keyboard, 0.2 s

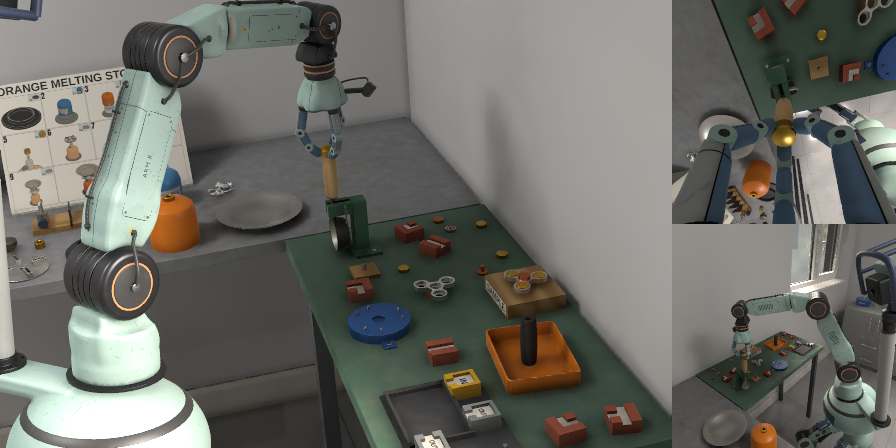R -88 821 2009, 0 100 0, -52 0 -86, 21, tips 0 -19 146, 16 9 146, -16 9 146. Base. Camera 1050, -4 44 90, 100 9 0

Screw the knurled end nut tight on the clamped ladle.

> r1 x15 index -1 0 0 middle 0 -1 0
